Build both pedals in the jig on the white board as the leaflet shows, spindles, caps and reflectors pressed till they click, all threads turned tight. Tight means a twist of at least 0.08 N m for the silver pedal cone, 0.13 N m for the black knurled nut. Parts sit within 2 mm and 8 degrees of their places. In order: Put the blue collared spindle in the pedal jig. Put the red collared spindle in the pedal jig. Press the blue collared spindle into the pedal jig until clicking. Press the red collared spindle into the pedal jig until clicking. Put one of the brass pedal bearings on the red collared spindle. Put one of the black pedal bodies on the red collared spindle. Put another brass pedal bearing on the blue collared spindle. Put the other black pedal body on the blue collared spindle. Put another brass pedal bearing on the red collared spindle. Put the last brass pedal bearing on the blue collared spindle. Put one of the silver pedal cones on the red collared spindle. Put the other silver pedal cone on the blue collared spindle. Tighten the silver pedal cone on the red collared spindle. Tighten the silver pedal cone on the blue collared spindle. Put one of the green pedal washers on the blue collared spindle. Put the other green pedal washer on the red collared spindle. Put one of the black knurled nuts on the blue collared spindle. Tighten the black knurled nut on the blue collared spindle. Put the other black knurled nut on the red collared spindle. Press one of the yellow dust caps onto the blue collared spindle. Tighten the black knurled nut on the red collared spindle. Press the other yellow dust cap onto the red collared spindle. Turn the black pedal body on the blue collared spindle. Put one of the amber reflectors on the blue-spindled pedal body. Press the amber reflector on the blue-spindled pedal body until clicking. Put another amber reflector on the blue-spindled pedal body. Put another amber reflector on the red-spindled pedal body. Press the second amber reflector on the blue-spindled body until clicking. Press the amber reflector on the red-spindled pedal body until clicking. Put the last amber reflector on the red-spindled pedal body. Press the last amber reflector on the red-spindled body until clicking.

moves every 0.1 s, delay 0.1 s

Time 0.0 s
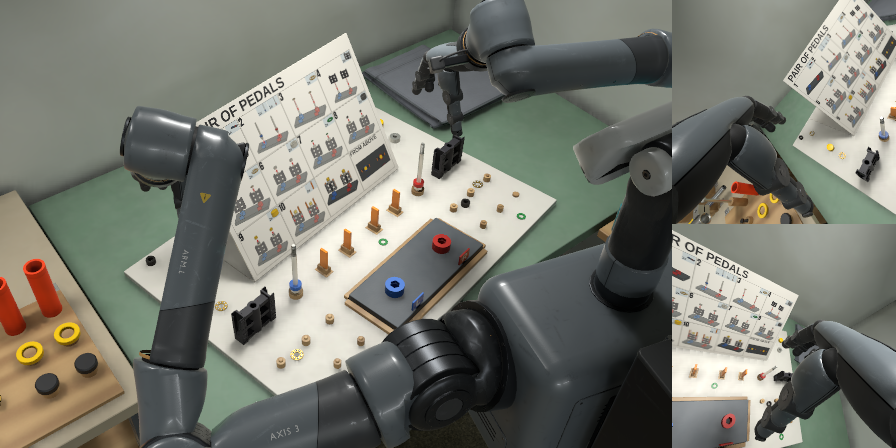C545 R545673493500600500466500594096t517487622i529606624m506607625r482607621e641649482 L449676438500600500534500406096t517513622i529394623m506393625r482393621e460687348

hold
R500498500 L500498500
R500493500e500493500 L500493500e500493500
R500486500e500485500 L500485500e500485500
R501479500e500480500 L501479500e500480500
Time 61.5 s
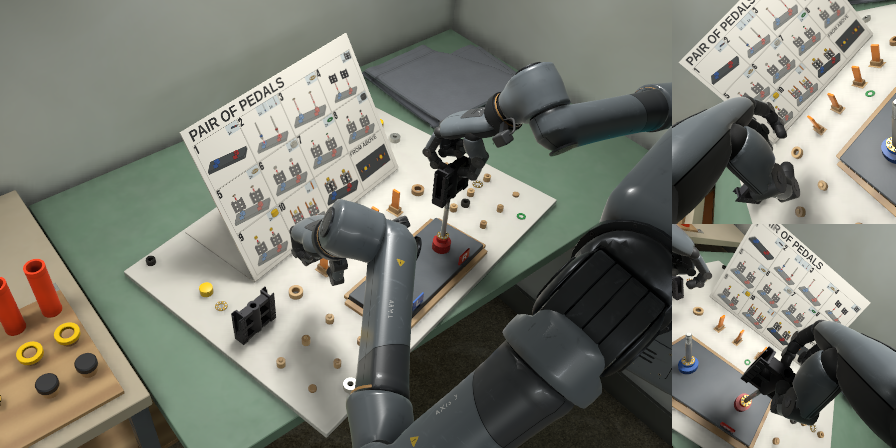C545 R553706492496600495421500561007t518529608i525559609m506545563r486543556e658681509 L497725456501600505553504415019t517478607i526429609m506456575r487460566e517692343

L452512485498486500500
L454512486498486500500
L461510488499488501500
L469508491499491501500
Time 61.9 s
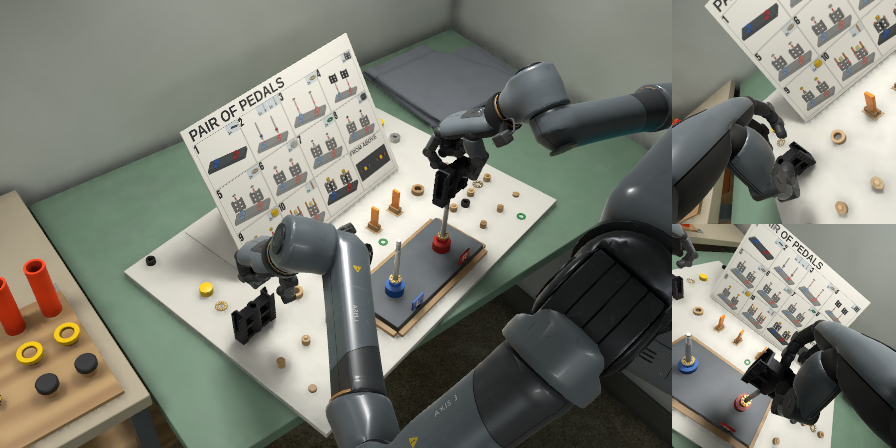C545 R553706492496600495421500561007t517528608i525559609m506545563r486543556e658681509 L476731450501600502569501428019t517478607i526429609m506456575r487460566e517691344

L480504494499494500500
L492501498
hold
hold
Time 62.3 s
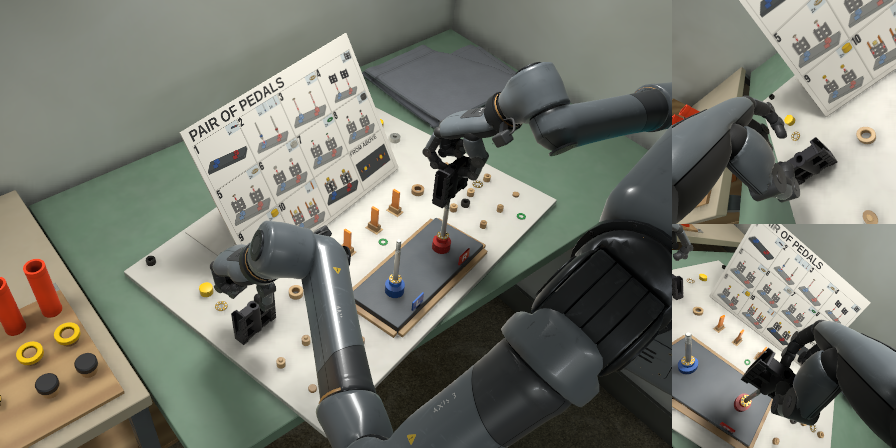C545 R553706492496600495421500561007t517528608i525559609m506545563r486543556e658681509 L469733448501600501574500433019t517478607i526429609m506456575r487460566e516691345

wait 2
L501500500
hold
L501500500
Rt501507497
hold
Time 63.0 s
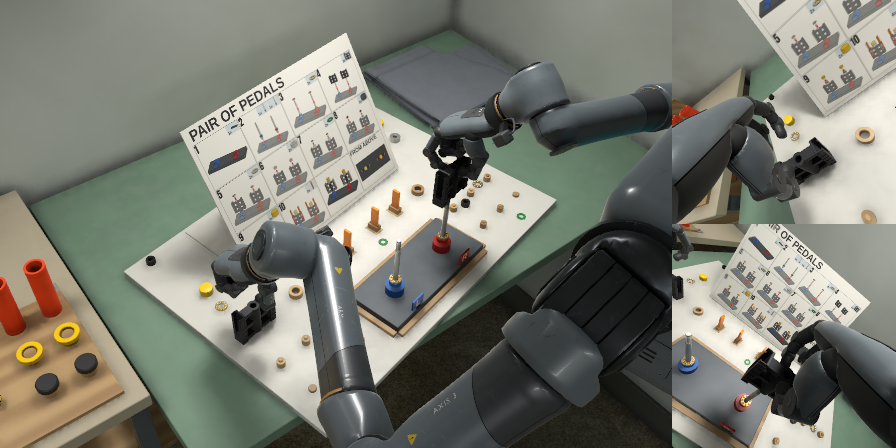C545 R553706492496600495421500561007t517528608i525559609m506545563r486543556e658681509 L470733448501600501574500433019t517478607i526429609m506456575r487460566e516691345

hold
R500500500500500501500 L500506500
R499501500501500502500 L500515500500501501500e501501499
R499502500501500502500 L500520500
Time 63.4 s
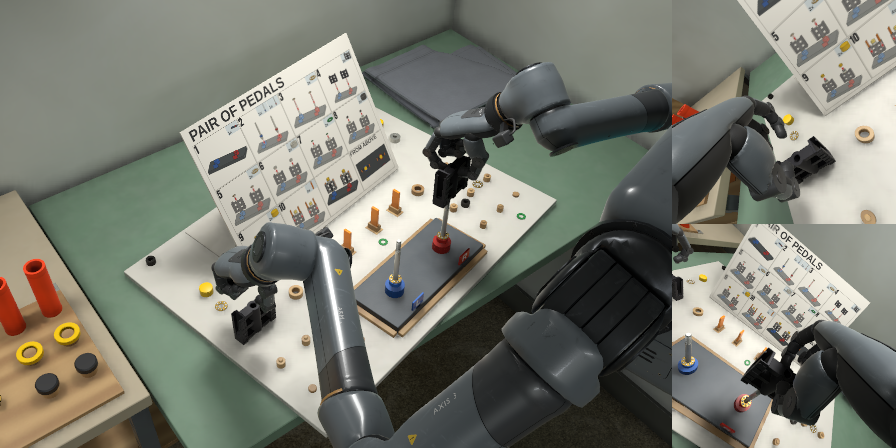C545 R553706492495600495421499561007t517529608i525559609m506545563r486543556e658681509 L470735448501600501574500433019t517478607i526429609m506456575r487460566e516691345

R500503500 L499520500
R501505500 L500518500
R500506500 L499513499
R500508500 L500508500
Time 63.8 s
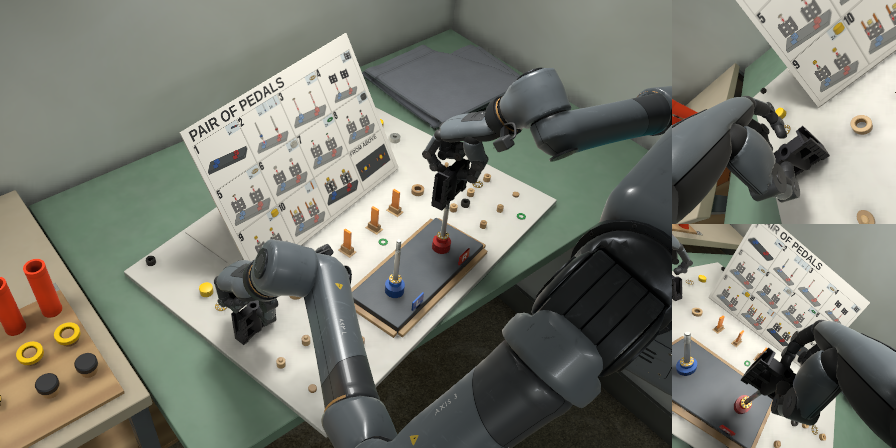C545 R553708492494600496421498561007t517529608i525559609m506545563r486543556e659682508 L470743448500600501573501432019t517478607i526429609m506456575r487460566e518693345

R500510500
R500515500
R500519500
R501525500
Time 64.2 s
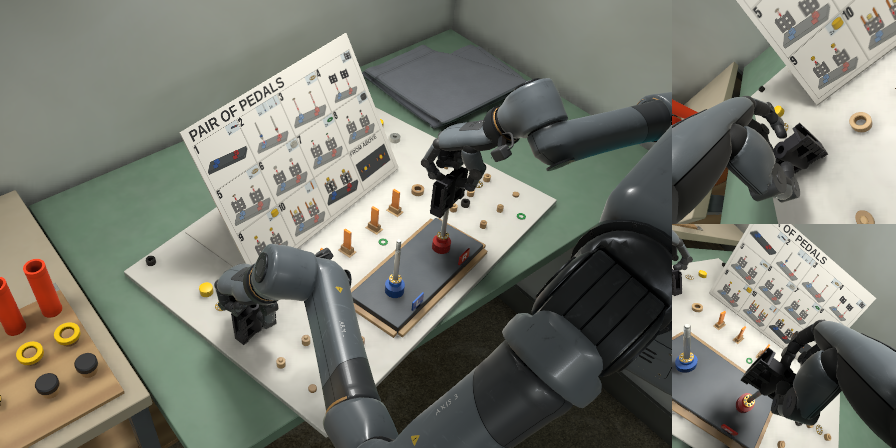C545 R552713492494600496421498561007t517529608i525559609m506545563r486543556e660683507 L470744448500600501573501432019t517478607i526429609m506456575r487460566e518694346

R501529500
R500530500
R500528500
R500521501 L500500500
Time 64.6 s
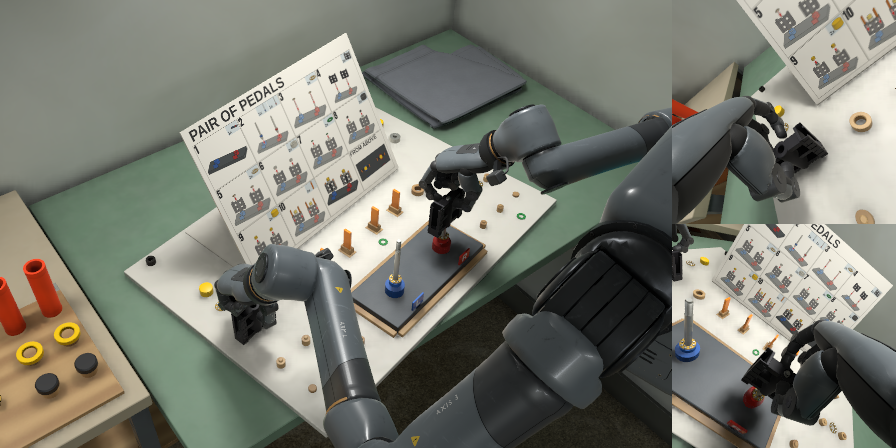C545 R552725492494600496421498561007t517529608i525559609m506545563r486543556e662686503 L470744448500600501573501432019t517478607i526429609m506456575r487460566e518694346

R501514501
R500507501
R500502501
hold
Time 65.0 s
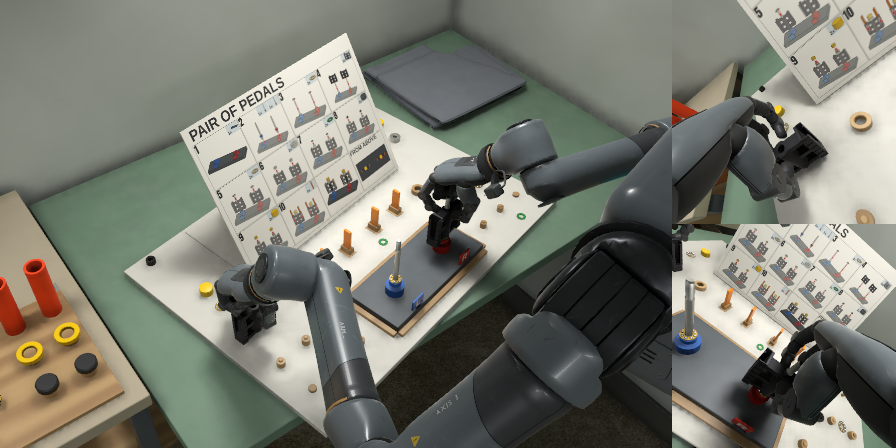C545 R552730492494600496421498561007t517528608i525559609m506545563r486543556e663688501 L469744448500600501573501432019t517478607i526429609m506456575r487460566e518694345

hold
Rt501505499i499494496 Lt500497500i500504500
R500499501t500501500i500498499 Lt500495500i499505500
R500498501t500499500i500501500 Li499505500
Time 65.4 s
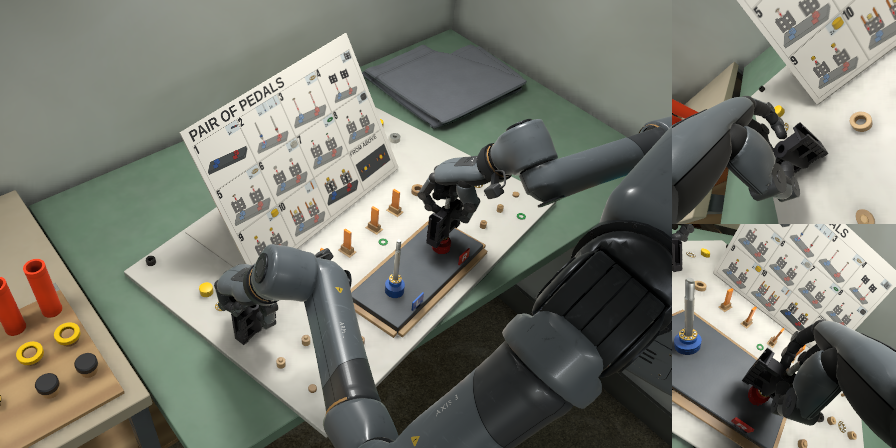C545 R552730492494600496421498561007t517528608i525559609m506545563r486543556e663688501 L469744448500600501573501432017t517477607i526431609m506456575r487460566e518694345

R500498501t500498500i500501500 Li499505500
R500497501i500502500 Lt500498500i499505500
R500493500t500497500i500503500 Li499506500
R500479500t500494501i501508500m500499502r500499502 Lt500497500i499506499
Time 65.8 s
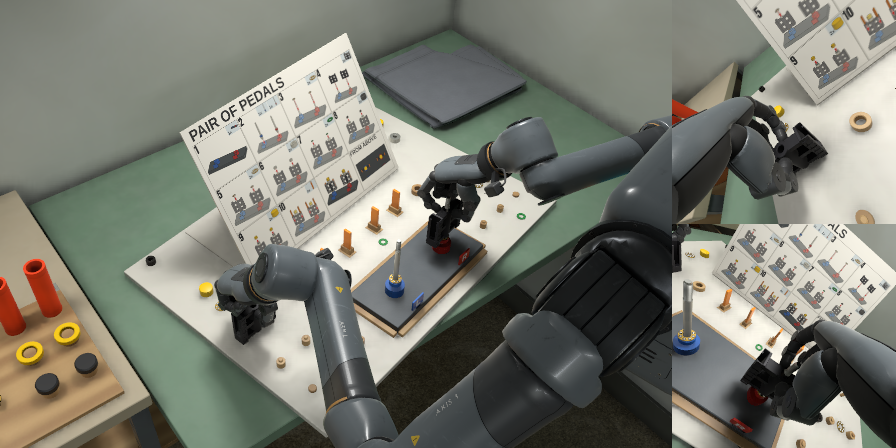C545 R553729492494600496421498561010t517526608i525561609m506545563r486543556e663688502 L470744448500600501573501432009t517473608i525438609m506456575r487460566e518694345

R502469504t500494500i501508500m500500506r500498506 Lt500497500i500503499
R510480519500499499500t500498499m500500506r500497507 Lt500499499i500502498
R518498536501498499500t500501499m500500506r500498506e526472508 Lt501496498i500505497m500500497r500499498
R523511545501497499500m500500505r500500505 Lt501494497i499507496r500500497
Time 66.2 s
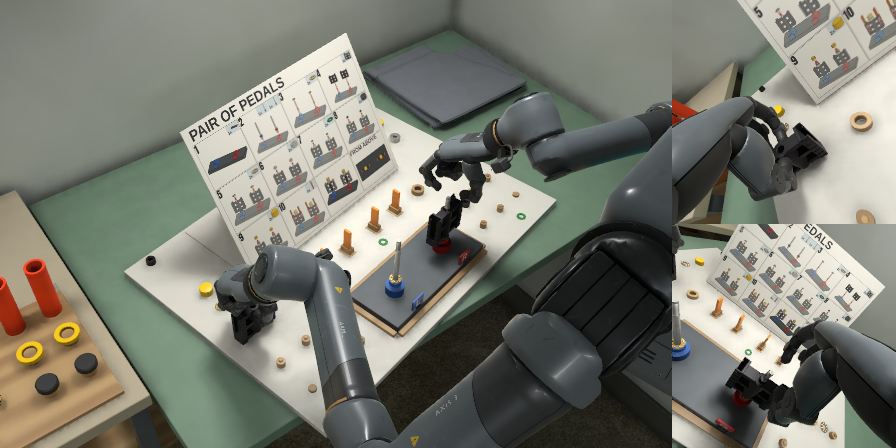C545 R555721498495600496420498560019t517521608i526569609m506544569r487540562e665684504 L469744448500600501573501432007t517472608i525440609m506456575r487460566e518694346

R524517547501497499500m500499505 Lm500500497r500500497
R523519546501498499500t500501500 Lt501493498i499508496m500500497r500500497
R523519546502498498500r500500501 L500499500m500500497r500500497
R523518546502497498500 L500496500m500500497r500500497
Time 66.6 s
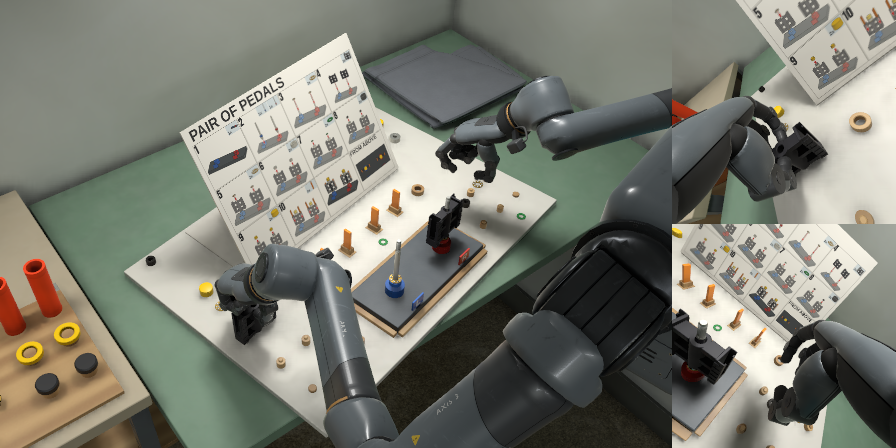C545 R565728518497600497418499557018t517522608i526570609m506543575r487541566e677672505 L470744448500600501573501432006t517471607i525440609m506456570r487460562e518694345

R523519545501497499500 L500492500m500500497r500500497
R522521542501498499500 L500486500
R519523536502498499500 L500481500m500500497r500499498
R511524522502498499500 L500476500
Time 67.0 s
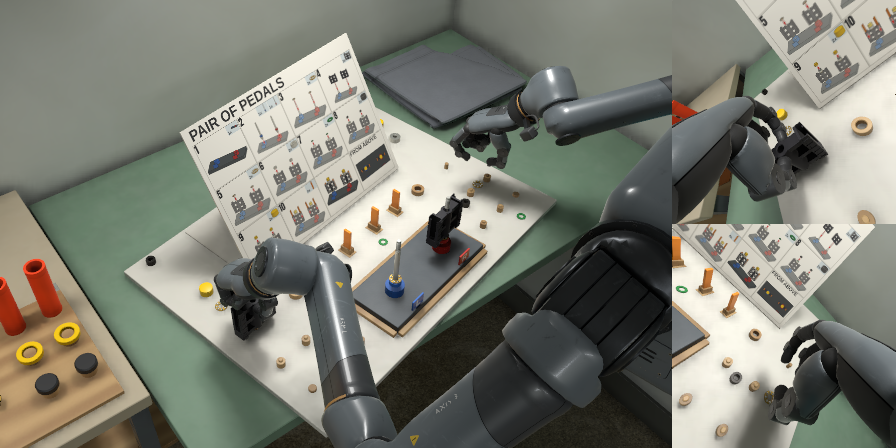C545 R575736536499600499415500553017t517523608i526570609m506543575r487540567e681664506 L470740448500600501573501432006t517471607i525440609m506456567r487459559e517693345

R504524509501498499500 L500474500
R500516501 L500482500m500499498r500499499
R500506499
hold
